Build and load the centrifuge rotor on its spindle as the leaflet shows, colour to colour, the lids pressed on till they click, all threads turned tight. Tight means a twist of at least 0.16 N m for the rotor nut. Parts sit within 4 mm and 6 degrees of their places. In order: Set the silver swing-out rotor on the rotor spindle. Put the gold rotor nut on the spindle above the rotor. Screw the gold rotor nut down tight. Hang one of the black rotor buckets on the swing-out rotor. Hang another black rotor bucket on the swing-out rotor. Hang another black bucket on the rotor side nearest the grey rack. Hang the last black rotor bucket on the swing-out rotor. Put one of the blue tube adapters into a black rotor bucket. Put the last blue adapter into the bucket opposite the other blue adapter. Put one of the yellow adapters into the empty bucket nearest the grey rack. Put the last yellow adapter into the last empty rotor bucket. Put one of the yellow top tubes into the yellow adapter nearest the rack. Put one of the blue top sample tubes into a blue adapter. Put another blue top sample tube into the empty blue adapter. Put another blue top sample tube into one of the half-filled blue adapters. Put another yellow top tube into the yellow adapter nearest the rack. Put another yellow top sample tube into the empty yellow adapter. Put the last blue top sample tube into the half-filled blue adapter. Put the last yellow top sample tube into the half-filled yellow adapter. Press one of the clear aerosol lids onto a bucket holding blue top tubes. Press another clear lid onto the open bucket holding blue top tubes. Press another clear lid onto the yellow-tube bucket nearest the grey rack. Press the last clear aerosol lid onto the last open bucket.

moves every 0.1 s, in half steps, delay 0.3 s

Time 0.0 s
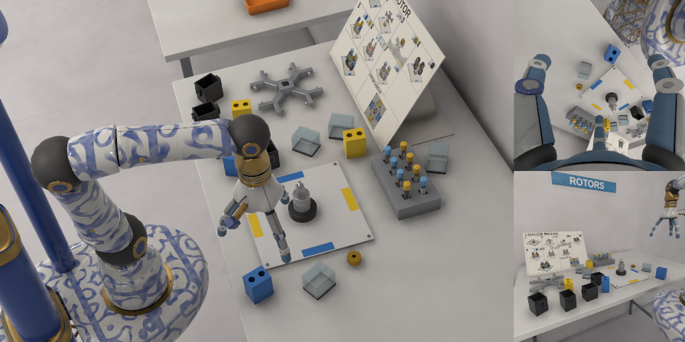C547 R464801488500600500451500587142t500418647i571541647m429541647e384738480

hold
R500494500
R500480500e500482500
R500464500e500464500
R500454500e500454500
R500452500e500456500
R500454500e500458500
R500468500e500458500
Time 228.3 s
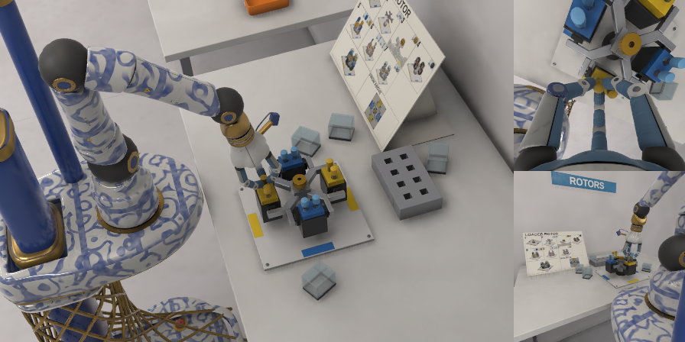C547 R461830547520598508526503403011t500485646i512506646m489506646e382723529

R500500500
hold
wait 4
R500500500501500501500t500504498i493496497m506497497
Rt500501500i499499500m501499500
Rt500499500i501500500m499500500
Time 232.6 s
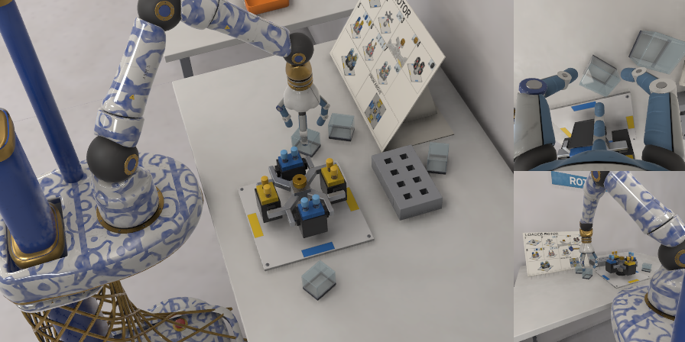C547 R486851604499600500584501446072t500456646i538522646m462522646e418745596

R500504500
hold
hold
R500500500t500505500i495497500m505497500
Rt500511500i490495500m509494500
Rt500512500i490494500m510494500
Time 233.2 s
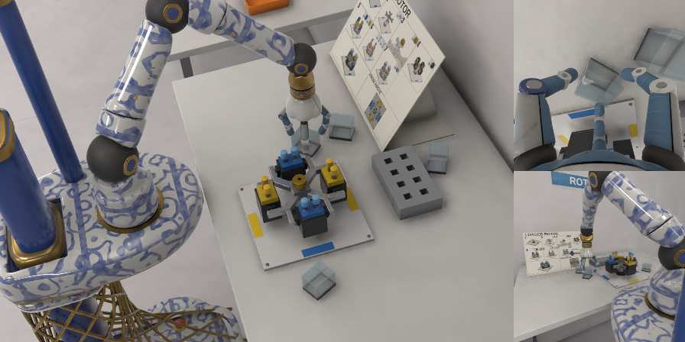C547 R486856603498600500584502446072t500456646i538522646m462522646e420747597

Rt500505500i496498500m503498500
Rt500507498i491495497m509495497
Rt500515495i480488492m521488492
Rt500525490i469482484m531482484
Rt500524490i469483484m531483484
hold
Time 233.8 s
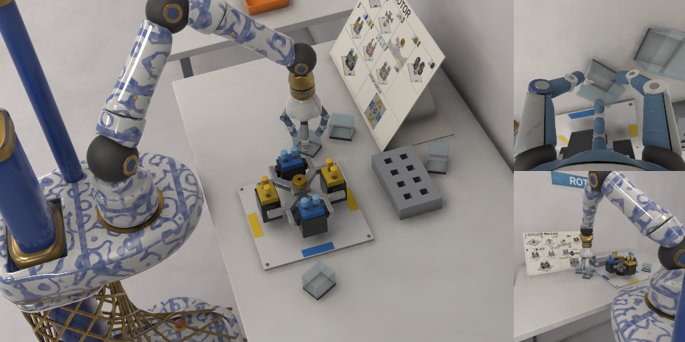C547 R486856603498600500584502446052t500466646i530517646m470517646e420747597

hold
R500476500e487492501
R499448499
R499420499
R497404491500496500500
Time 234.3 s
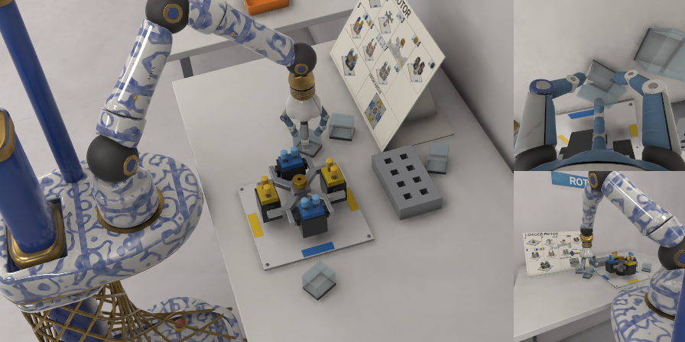C547 R486856603498600500584502446047t500469645i528516646m472515646e420747597

R491398470500480500500
R484404446500464500500
R478418424499450499500
R474432414499440499500
R471442409500436500500
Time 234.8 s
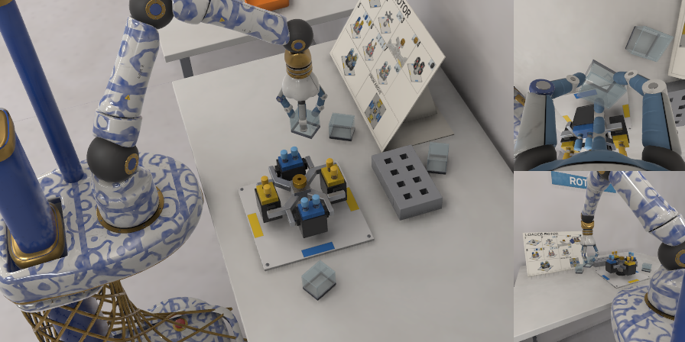C547 R485835601499600501587501451047t500469645i528516646m472516646e412738590

R471450409499436501500
R475466419497444500500
R479482432497452500500
R487502454497466500500
R492516474499482501500
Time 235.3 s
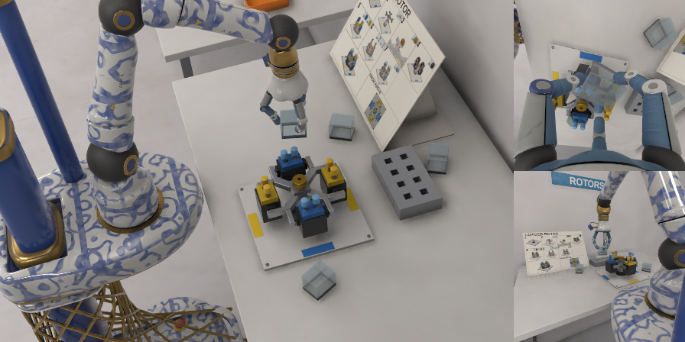C547 R478817579500600502600500502047t500469645i528516646m472516646e402726569

R496514490499492501500
hold
hold
hold
hold
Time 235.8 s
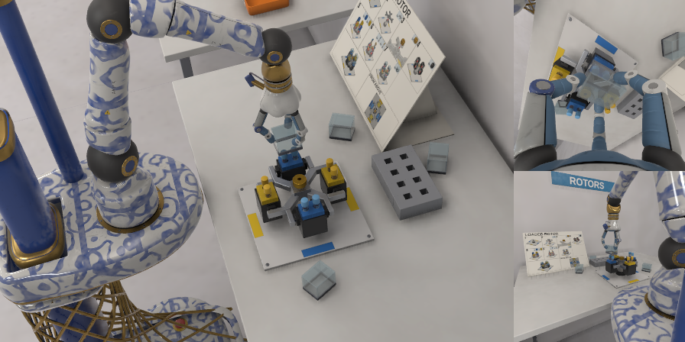C547 R475817568500600501596500528047t500469645i528516646m472516646e399724562

R501502499
R501506499499502501500
R503510500
R504510502499502501500i469485484m530484484
R503510500499502501500
R501512499
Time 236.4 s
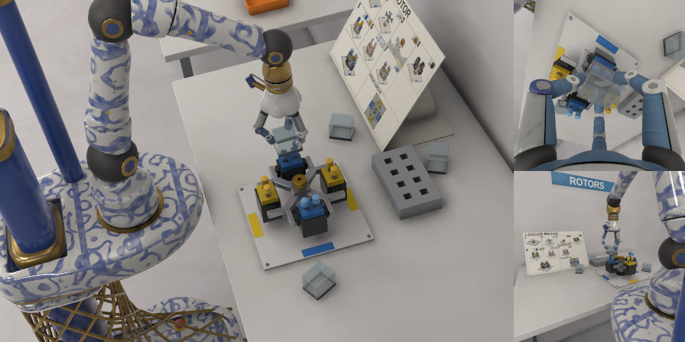C547 R475819568500600500596501527047t500469645i528516646m472516646e400724563

R501512499
R500510500
R500510500
R499512499e504504513
R499512499e504504513
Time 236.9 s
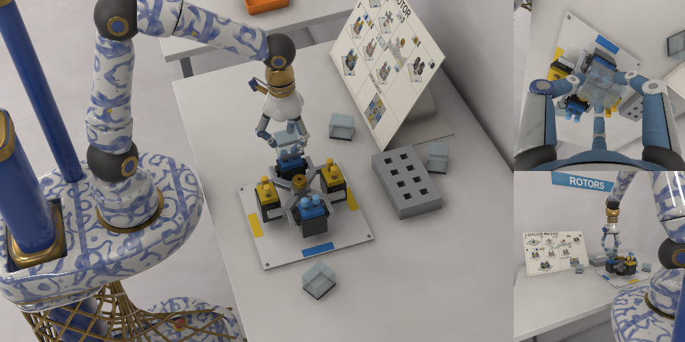C547 R476822568499600499596501527047t500469645i528516646m472516646e402725565

R499510501e504504507
R500510500e506504503
R500512500m531485484
R500512500
R500510500
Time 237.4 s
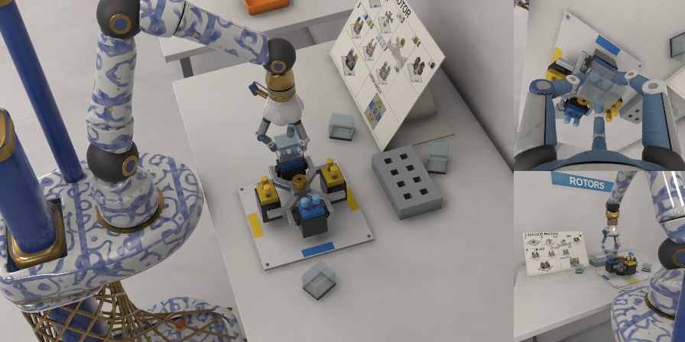C547 R476825568499600499596501527047t500469645i528516646m472516646e403726567

R500510500
R500512500
R500512500
R500510500
R500510500
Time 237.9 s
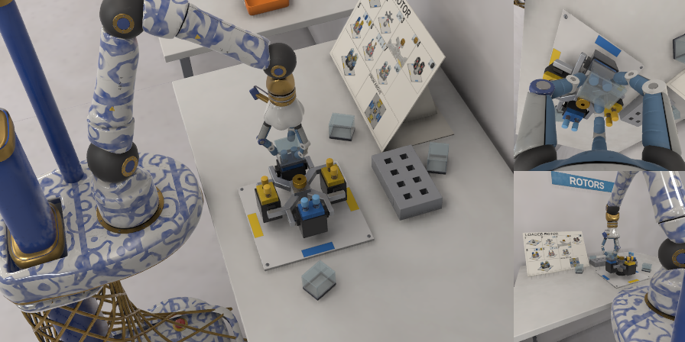C547 R476828568499600499596501527047t500470645i528516646m472516646e405727568

R500510500
R500512500
R500512500
R500514500
R500518500
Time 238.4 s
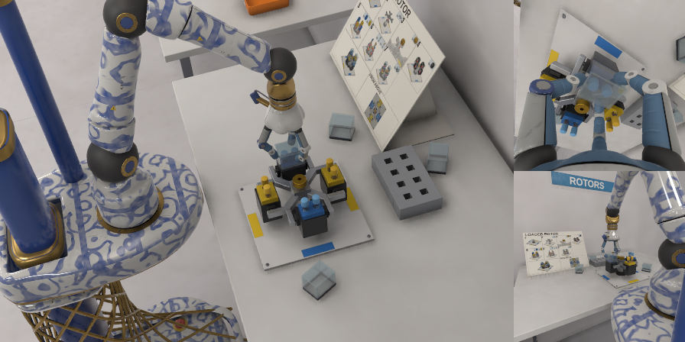C547 R476831568499600499596501526047t500470645i528516646m472516646e406727569

R500522500i470483484m530483484
R503500500
hold
hold
hold
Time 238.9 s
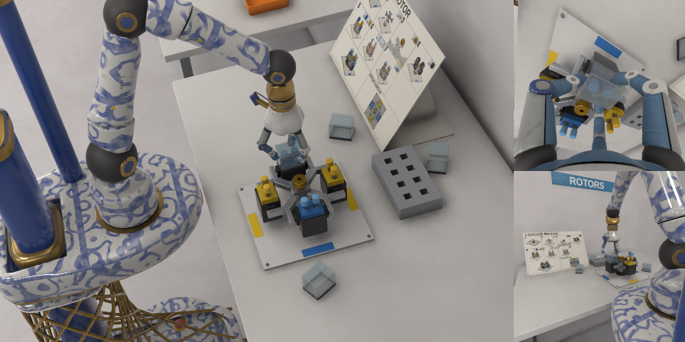C547 R475831568499600499596501526047t500470645i528516645m472516645e406727570

hold
hold
R496500498
hold
R496500498
hold
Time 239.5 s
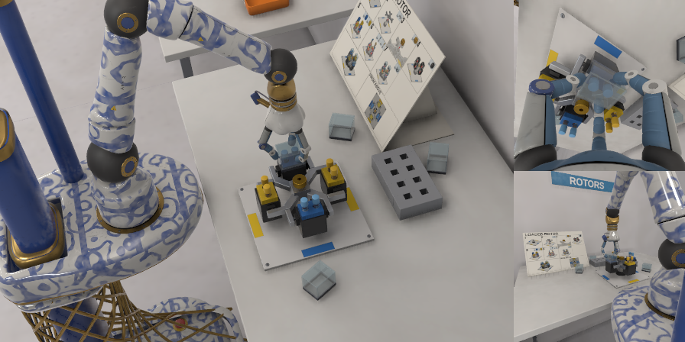C547 R476831568499600499596501526047t500469645i528516645m472515645e406727569

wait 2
Rt500512496i484491494m516491494
Rt500501500i499500500m501500500
Rt500499500i501500500m499500500
Rt500498500i501500500m499500500
Rt500498500i501500500m499500500
Rt500498500i501501500m499501500
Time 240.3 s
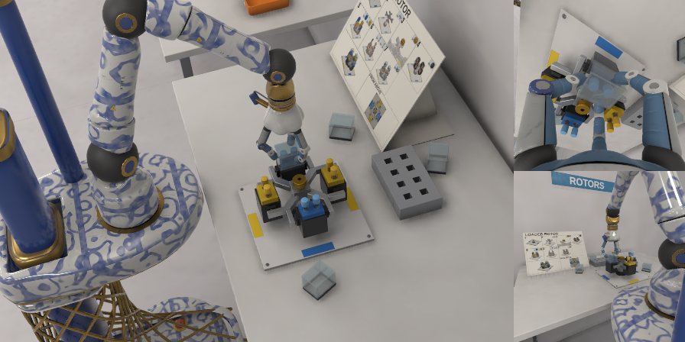C547 R475831568499600499596501527050t500468646i529517646m471517646e405727569

Rt500491500i507505500m492505500
Rt500491501i508505501
Rt500492501i506504501
hold
R500496500
R500478500m500501501
